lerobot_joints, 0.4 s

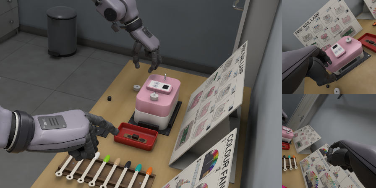R joints -34 23 127 66 -38 -53, 329 -200 293, 35 33 -88, 64 60 48, 0, tips 32 78 95, 26 110 122, 5 41 64, -11 37 59, -27 36 54. L joints -37 34 96 30 -22 3, 249 456 137, -1 -1 -100, -100 4 1, 32, tips 15 -23 124, 23 -71 125, 5 -70 125, -11 -40 66, -27 -38 59. Torso joints 700. Base. Camera 539 -686 759, -21 82 -53, 95 30 10
{"right_j1.pos": -33.7, "right_j2.pos": 23.5, "right_j3.pos": 126.9, "right_j4.pos": 65.9, "right_j5.pos": -37.7, "right_j6.pos": -52.8, "right_grip.pos": 0, "right_thumb_x.pos": 32.5, "right_thumb_y.pos": 77.8, "right_thumb_z.pos": 94.8, "right_index_x.pos": 26.4, "right_index_y.pos": 110.1, "right_index_z.pos": 121.8, "right_middle_x.pos": 5.0, "right_middle_y.pos": 40.5, "right_middle_z.pos": 63.8, "right_ring_x.pos": -11.2, "right_ring_y.pos": 37.4, "right_ring_z.pos": 58.6, "right_little_x.pos": -26.8, "right_little_y.pos": 36.0, "right_little_z.pos": 54.3, "left_j1.pos": -36.9, "left_j2.pos": 34.0, "left_j3.pos": 96.0, "left_j4.pos": 30.1, "left_j5.pos": -21.5, "left_j6.pos": 3.3, "left_grip.pos": 34, "left_thumb_x.pos": 15.3, "left_thumb_y.pos": -23.1, "left_thumb_z.pos": 124.1, "left_index_x.pos": 22.6, "left_index_y.pos": -70.7, "left_index_z.pos": 125.5, "left_middle_x.pos": 5.0, "left_middle_y.pos": -70.1, "left_middle_z.pos": 125.1, "left_ring_x.pos": -11.3, "left_ring_y.pos": -40.2, "left_ring_z.pos": 65.9, "left_little_x.pos": -27.1, "left_little_y.pos": -37.7, "left_little_z.pos": 59.4, "t1.pos": 699.8, "forward.pos": 0.0, "left.pos": 0.0, "turn_left.pos": 0.0}

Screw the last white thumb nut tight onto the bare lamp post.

{"right_j1.pos": -33.6, "right_j2.pos": 23.4, "right_j3.pos": 126.9, "right_j4.pos": 65.8, "right_j5.pos": -37.7, "right_j6.pos": -52.7, "right_grip.pos": 0, "right_thumb_x.pos": 32.4, "right_thumb_y.pos": 78.6, "right_thumb_z.pos": 94.7, "right_index_x.pos": 26.7, "right_index_y.pos": 110.2, "right_index_z.pos": 121.7, "right_middle_x.pos": 5.0, "right_middle_y.pos": 40.5, "right_middle_z.pos": 63.7, "right_ring_x.pos": -11.1, "right_ring_y.pos": 37.2, "right_ring_z.pos": 58.4, "right_little_x.pos": -26.7, "right_little_y.pos": 36.0, "right_little_z.pos": 54.2, "left_j1.pos": -35.1, "left_j2.pos": 27.1, "left_j3.pos": 83.7, "left_j4.pos": -15.7, "left_j5.pos": -21.7, "left_j6.pos": 64.5, "left_grip.pos": 34, "left_thumb_x.pos": 15.3, "left_thumb_y.pos": -22.9, "left_thumb_z.pos": 124.2, "left_index_x.pos": 22.5, "left_index_y.pos": -70.8, "left_index_z.pos": 125.5, "left_middle_x.pos": 5.0, "left_middle_y.pos": -70.2, "left_middle_z.pos": 125.2, "left_ring_x.pos": -11.4, "left_ring_y.pos": -40.4, "left_ring_z.pos": 65.8, "left_little_x.pos": -27.1, "left_little_y.pos": -37.7, "left_little_z.pos": 59.5, "t1.pos": 699.7, "forward.pos": 0.0, "left.pos": 0.1, "turn_left.pos": 0.0}
